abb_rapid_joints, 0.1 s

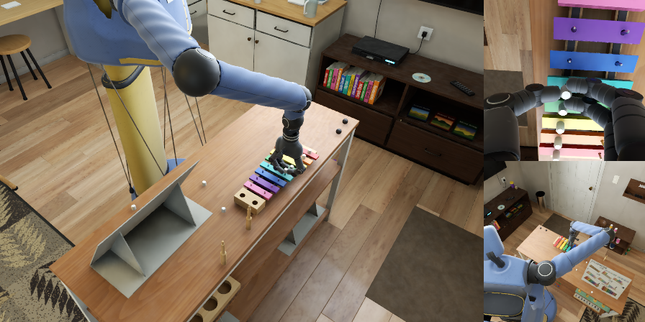R joints 89 53 -120 101 -60 -7 -17, 692 -410 63, 0 -1 -100, -89 46 0, 5, tips 0 -16 158, 15 12 160, -15 11 160. Torso joints 863. Base. Camera 701 -1465 1131, -13 71 -70, 98 18 1
MoveAbsJ [88.8,53.2,-119.8,101.0,-60.3,-7.1,-16.5], vmax, fine, tool0;
g_MoveTo 5.0;
Set_thumb [0.0,-16.3,158.4];
Set_index [15.2,11.7,160.5];
Set_middle [-15.2,10.5,159.8];
Set_torso [863.4];
Set_base [0.0,0.0,0.0];

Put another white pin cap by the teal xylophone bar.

MoveAbsJ [88.2,53.0,-119.8,100.6,-59.8,-7.3,-16.7], vmax, fine, tool0;
g_MoveTo 2.9;
Set_thumb [0.0,-15.4,157.6];
Set_index [15.2,10.0,159.7];
Set_middle [-15.2,10.7,159.4];
